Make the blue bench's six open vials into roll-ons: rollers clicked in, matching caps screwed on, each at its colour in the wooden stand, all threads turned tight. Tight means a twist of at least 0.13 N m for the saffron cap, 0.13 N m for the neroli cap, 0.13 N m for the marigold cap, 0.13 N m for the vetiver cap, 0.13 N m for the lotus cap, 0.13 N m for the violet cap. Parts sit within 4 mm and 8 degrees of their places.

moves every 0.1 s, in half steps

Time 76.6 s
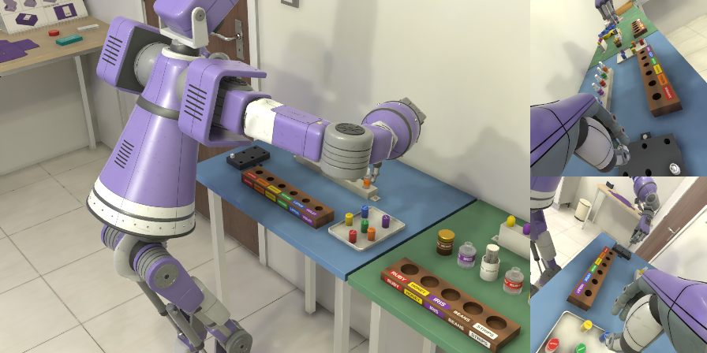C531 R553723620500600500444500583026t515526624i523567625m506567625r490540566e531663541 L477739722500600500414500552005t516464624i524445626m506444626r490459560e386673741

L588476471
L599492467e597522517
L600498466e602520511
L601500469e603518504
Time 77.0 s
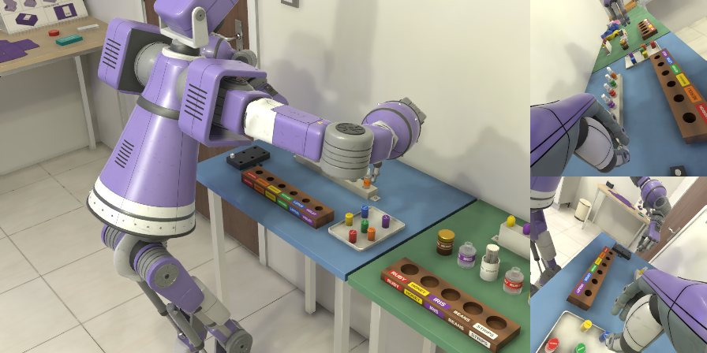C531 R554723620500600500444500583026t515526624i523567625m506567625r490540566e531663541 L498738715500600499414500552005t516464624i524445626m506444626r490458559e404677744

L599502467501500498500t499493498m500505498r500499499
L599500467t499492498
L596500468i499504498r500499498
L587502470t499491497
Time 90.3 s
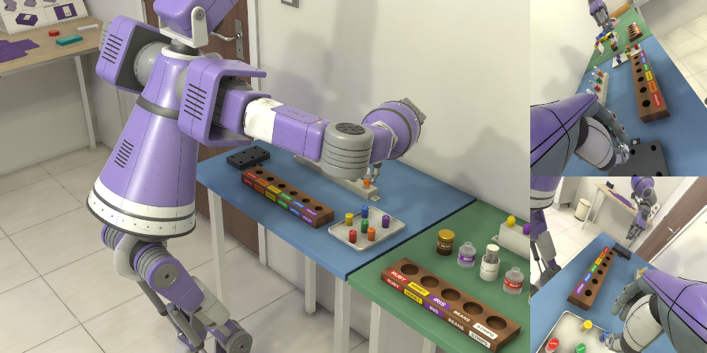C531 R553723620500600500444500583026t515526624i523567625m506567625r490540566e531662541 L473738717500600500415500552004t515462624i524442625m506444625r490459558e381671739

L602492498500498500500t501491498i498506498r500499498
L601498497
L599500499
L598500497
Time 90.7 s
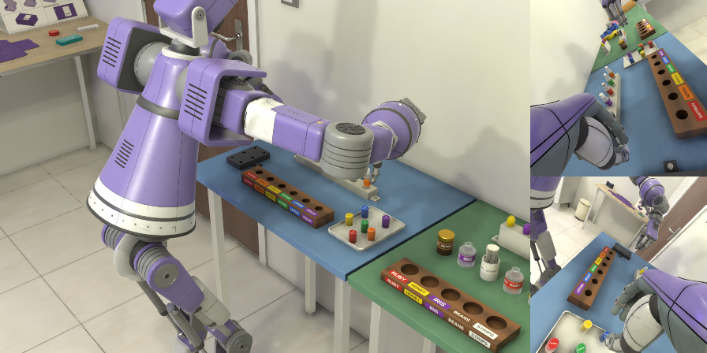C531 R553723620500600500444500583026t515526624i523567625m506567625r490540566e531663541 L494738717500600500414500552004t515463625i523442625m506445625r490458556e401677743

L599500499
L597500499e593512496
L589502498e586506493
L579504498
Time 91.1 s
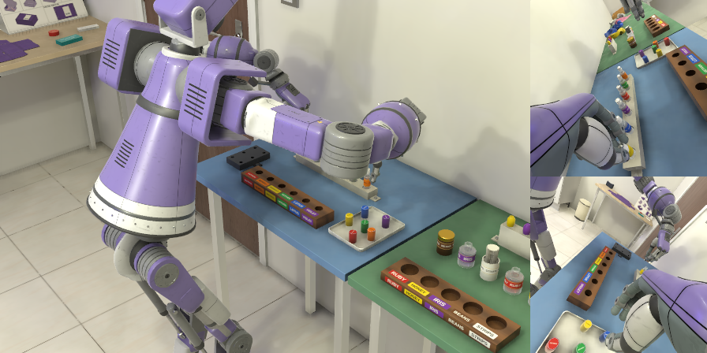C531 R554723620500600500444500583026t515526624i523567625m506567625r490540566e531662541 L514738716499600500414500552004t515463625i523442625m506445625r490458556e420680743

L555512499
L531516500
L514514499
hold
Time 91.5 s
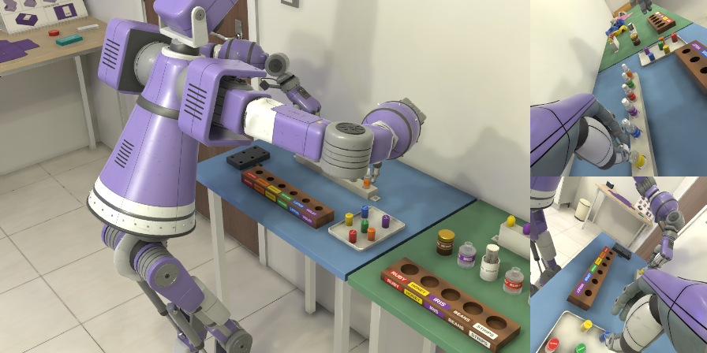C531 R553723620500600500444500583026t515526624i523567625m506567625r490540566e531662541 L520741716500600500414500552004t515463625i523442625m506445625r490458556e428682741

hold
hold
L499502502t501487495i499508497m500505497r500499500
L499504502t501486495i499509497m500506497
L500506500t501486495
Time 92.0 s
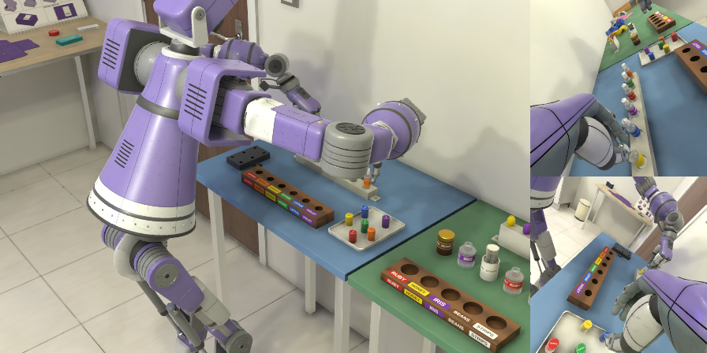C531 R553723620500600500444500583026t515526624i523567625m506567625r490540566e531662541 L520741716500600500414500551004t515462624i524443625m506445625r490457556e428683741

L500510500
L500512500t501486495
L500512500
L500512500
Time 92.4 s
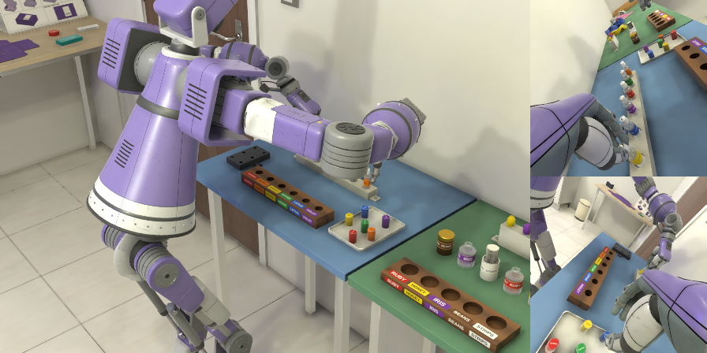C531 R553723620500600500444500583026t515526624i523567625m506567625r490540566e531662541 L520743716500600500414500552003t515462624i524443625m506445625r490457556e428684740

L499512502
L499512502
L496518502
L496520502
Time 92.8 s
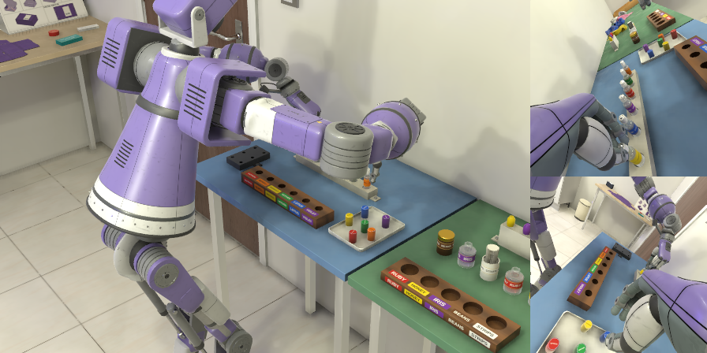C531 R553723620500600500444500583026t515526624i523567625m506567625r490540566e531662541 L520744716501600500414501551003t514463625i524444625m506445625r490457556e428684740

L496524502
L495528503
Lt502484495i498506498m500506498
hold
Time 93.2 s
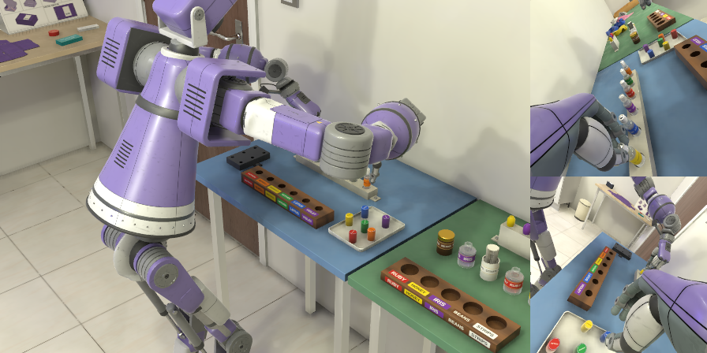C531 R553723620500600500444500583026t515526624i523567625m506567625r490540566e531662541 L520744716502600500414501552004t514464625i524445625m506446624r490457556e428685740

L500502500499500502500
hold
hold
hold
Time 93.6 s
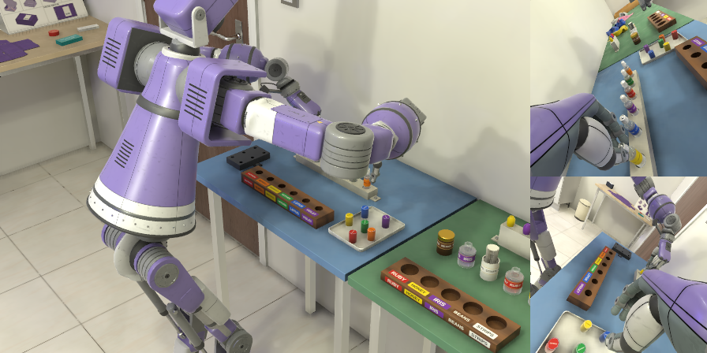C531 R553723620500600500444500583026t515526624i523567625m506567625r490540566e531663541 L520744716501600499414502551004t515463625i524443625m507445625r490457556e428685740

hold
hold
L500500500500500500500
R500502500 L500500500
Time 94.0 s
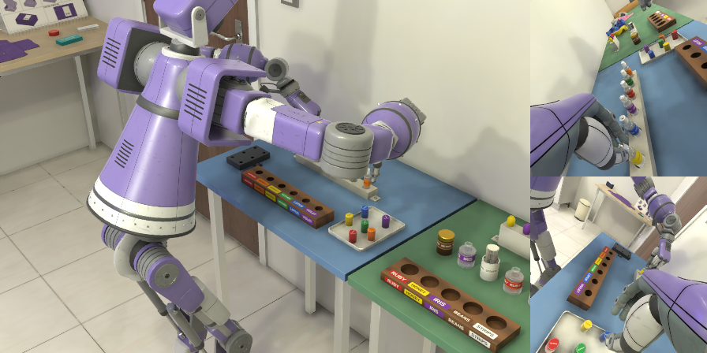C531 R553723620500600500444500583026t515526624i523567625m506567625r490540566e531662541 L520744716502600499414502551004t515462625i524443625m507445625r490457556e428685740

hold
Lt502486495m499508496
hold
R499502502500502500500 Lt501489496i499506498m499506497
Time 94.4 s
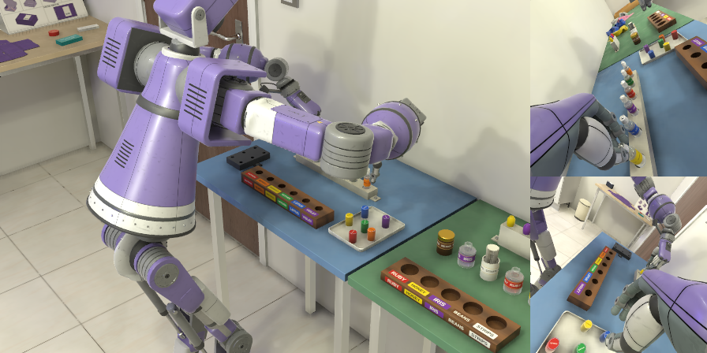C531 R553723620500600500445500583026t515526624i523567625m506567625r490540566e531662541 L520744716502600500414502551004t515463625i524443625m506445625r490457556e428685740

R492514506500508500500 L498502499t500496499i500502499m500502499
R484528513500516500500 L497504500500500503500t500501500i500499500m501499500
R475542518500522500500 L497502500t500501500i500498500m501498500
R472552521500526500500 Lt500501500i500498500m500497500
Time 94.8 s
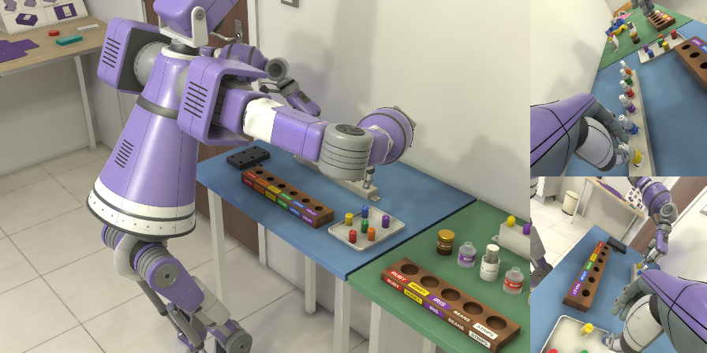C531 R550730623500600500455500589026t515526624i523567625m506567625r490540566e531663540 L520744716500600500414500551007t515465625i524441626m507444625r490457556e428685740

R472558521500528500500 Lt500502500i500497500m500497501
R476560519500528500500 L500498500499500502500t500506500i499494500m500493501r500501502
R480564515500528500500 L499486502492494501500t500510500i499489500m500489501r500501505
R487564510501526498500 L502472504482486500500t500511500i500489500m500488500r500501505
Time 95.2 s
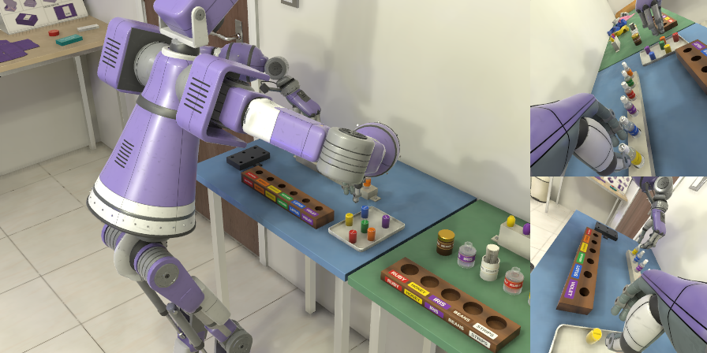C531 R545743626499600499474500597026t515526624i523567625m506567625r490540566e531665541 L520742716500600496413502549023t515472625i523433625m507435626r490458559e428684740

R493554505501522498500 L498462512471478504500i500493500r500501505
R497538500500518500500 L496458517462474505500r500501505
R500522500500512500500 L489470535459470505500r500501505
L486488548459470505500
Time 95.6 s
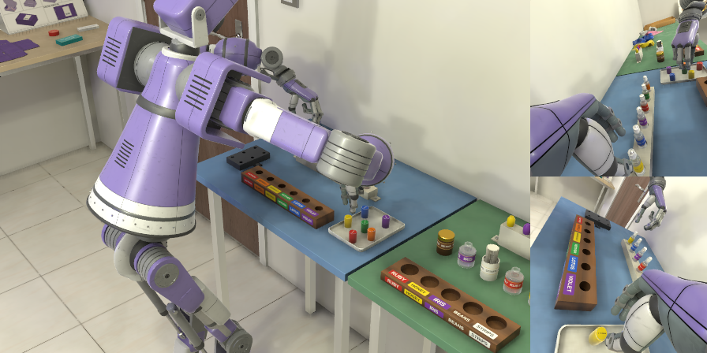C531 R545750627500600500485500599026t515526624i523567625m506567625r490540566e531667541 L518735720500595470405509530034t514477625i524428625m507429625r490459565e424684741

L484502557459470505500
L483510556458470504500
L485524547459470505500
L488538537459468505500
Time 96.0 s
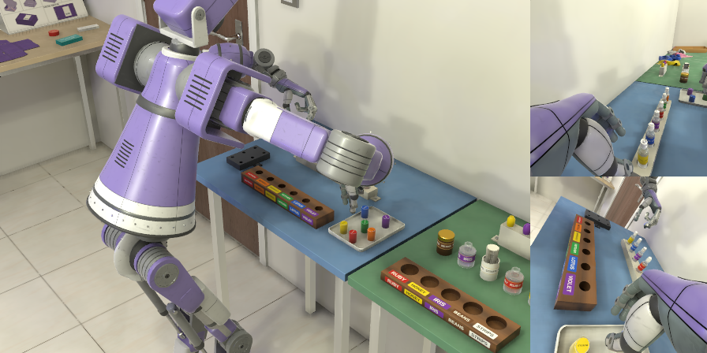C531 R545749627500600500485500599026t515526624i523567625m506567625r490540566e531667541 L515738730506582444401511506034t514477625i524428625m507429625r490459566e420689740

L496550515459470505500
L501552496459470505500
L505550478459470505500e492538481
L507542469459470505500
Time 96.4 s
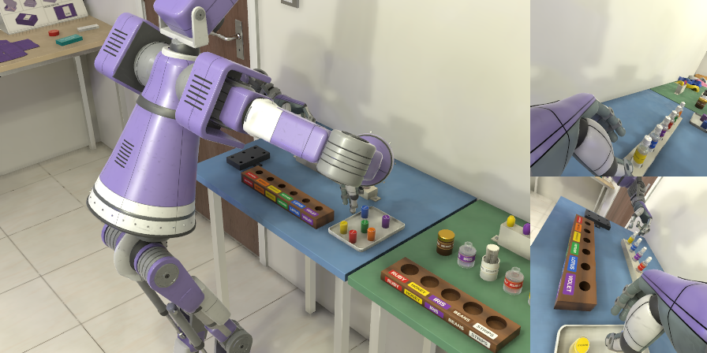C531 R545749627500600500485500599026t515526624i523567625m506567625r490540566e531667541 L516747728517563425402505482034t514477625i524428625m507429625r490459566e418697736

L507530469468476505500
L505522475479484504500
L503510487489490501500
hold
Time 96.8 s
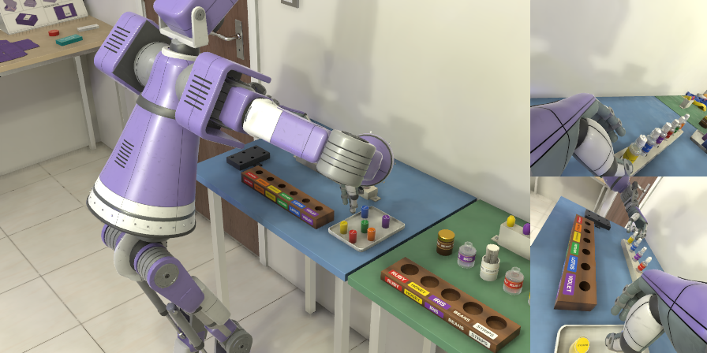C531 R545749627500600500485500599026t515526624i523567625m506567625r490540566e531667541 L517750723525552418404500471034t514477625i524428625m507429625r490459566e417702733

hold
L500502500
R498500499500498500500
R497500497500490500500
R497500495500480500500
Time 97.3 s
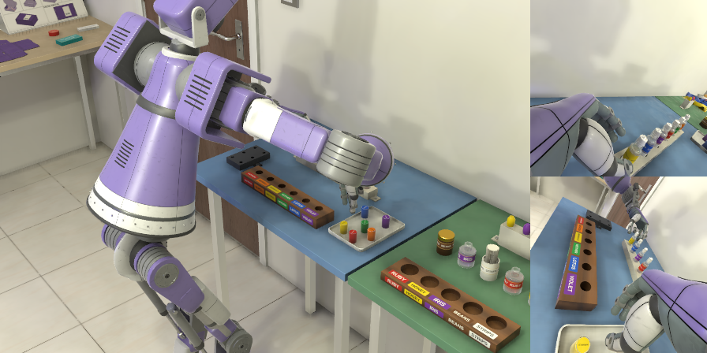C531 R544749627500600500482500598026t515526624i523567625m506567625r490540566e531667541 L517750723525552419404500471034t514477625i524428625m507429625r490459566e417702733

R496500492500470500500
R495500488500464500500
R493500486500462500500
R493500486500464500500
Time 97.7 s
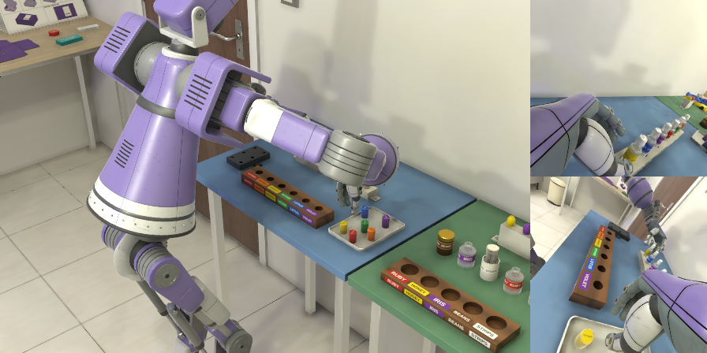C531 R543749624500600500460500591026t515526624i523567625m506567625r490540566e532668543 L517751723525553419404500471034t514477625i524428625m507429625r490459566e417702733

R495500488500464500500
R495500488499464502500
R493500489499464502500
R495500488500464500500
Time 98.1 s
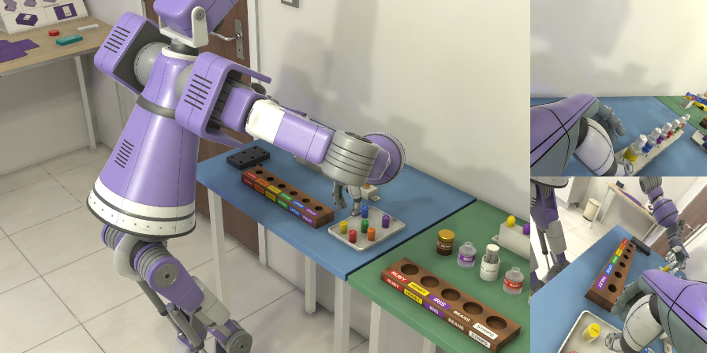C531 R542749622500600500437500578026t515526624i523567625m506567625r490540566e534669545 L517751723525553419404500471034t514477625i524428625m507429625r490459566e417702733

R493500486500464500500
R493500486500462500500 L499498502
R493500489500464500500e513502519 L499494507
R493500489500464500500 L500490510
